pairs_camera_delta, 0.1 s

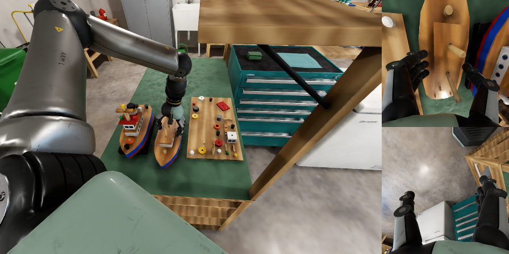R 509 235 234, 0 66 75, -84 -41 36, 126, tips 0 -75 145, 23 74 147, 0 74 147, -23 74 147. L -99 9 695, -20 72 66, -98 -20 -7, 69, tips 0 45 145, 23 -42 147, 0 -42 146, -23 -42 146. Base. Head 33 48. Camera 1465, 0 -66 -75

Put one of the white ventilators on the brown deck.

R: position x=+0 y=+0 z=+0 | L: position x=+0 y=-1 z=-2 grip=+1 thumb thumb_x=+0 thumb_y=+0 thumb_z=+0 index index_x=+0 index_y=+0 index_z=+0 middle middle_x=+0 middle_y=+0 middle_z=+0 ring ring_x=+0 ring_y=+0 ring_z=+0 | base forward=+0 left=+0 turn_left=+0.0
